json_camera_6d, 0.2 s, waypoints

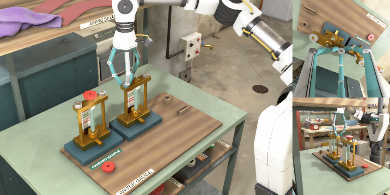R -73 -52 1253, -2 83 56, -75 36 -56, 20, tips 0 -17 198, 14 9 199, -14 8 199. Base. Camera 889, 2 -83 -56
{"arm": {"position": [-0.073, -0.052, 1.253], "rotation": [0.666, 0.431, -0.608, -0.745, 0.361, -0.561], "gripper": 0.020, "thumb": [0.000, -0.017, 0.198], "index": [0.014, 0.009, 0.199], "middle": [-0.014, 0.008, 0.199]}, "base": [0.000, 0.000, 0.000]}

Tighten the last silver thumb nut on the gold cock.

{"arm": {"position": [-0.072, -0.053, 1.252], "rotation": [0.523, 0.486, -0.700, -0.852, 0.278, -0.444], "gripper": 0.021, "thumb": [0.000, -0.018, 0.198], "index": [0.015, 0.009, 0.199], "middle": [-0.015, 0.008, 0.199]}, "base": [0.000, 0.000, 0.000]}
